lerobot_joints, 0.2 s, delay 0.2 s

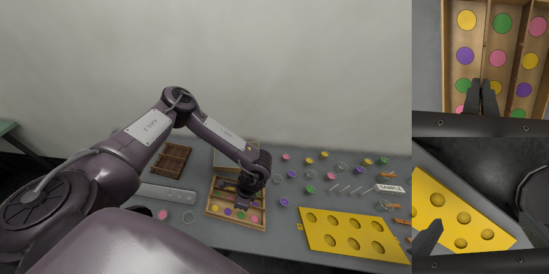R joints 97 74 -109 97 -77 0 44, 439 -425 1015, 0 0 -100, -93 36 0, 110. L joints 86 17 -116 99 -66 -7 100, 393 53 916, -2 5 -100, 95 30 0, 2. Torso joints 856. Base. Head 32 46. Camera 124 40 1567, 58 37 -73, 54 -84 0
{"right_j1.pos": 97.2, "right_j2.pos": 74.4, "right_j3.pos": -109.2, "right_j4.pos": 97.1, "right_j5.pos": -77.5, "right_j6.pos": 0.1, "right_j7.pos": 43.5, "right_grip.pos": 100, "left_j1.pos": 86.4, "left_j2.pos": 16.7, "left_j3.pos": -116.3, "left_j4.pos": 99.2, "left_j5.pos": -66.4, "left_j6.pos": -7.3, "left_j7.pos": 99.5, "left_grip.pos": 2, "t1.pos": 855.6, "forward.pos": 0.0, "left.pos": 0.0, "turn_left.pos": 0.0, "pan.pos": 32.4, "tilt.pos": 46.3}

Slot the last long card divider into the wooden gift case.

{"right_j1.pos": 97.2, "right_j2.pos": 74.4, "right_j3.pos": -109.2, "right_j4.pos": 97.0, "right_j5.pos": -77.5, "right_j6.pos": 0.1, "right_j7.pos": 43.5, "right_grip.pos": 100, "left_j1.pos": 86.0, "left_j2.pos": 16.3, "left_j3.pos": -116.3, "left_j4.pos": 98.6, "left_j5.pos": -66.2, "left_j6.pos": -7.4, "left_j7.pos": 99.3, "left_grip.pos": 0, "t1.pos": 855.5, "forward.pos": 0.0, "left.pos": 0.0, "turn_left.pos": 0.0, "pan.pos": 32.4, "tilt.pos": 46.3}
